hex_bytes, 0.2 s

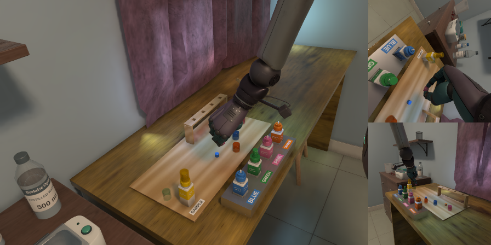R 67 502 669, -18 88 43, -73 17 -66, 2, tips 15 34 125, 16 58 126, 6 44 66, -10 41 59, -22 40 54. Base. Camera 635, -5 54 84, 100 9 0

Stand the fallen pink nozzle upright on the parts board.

75689388362357E596FFF800800800800800800800800800800800800800800800800800800
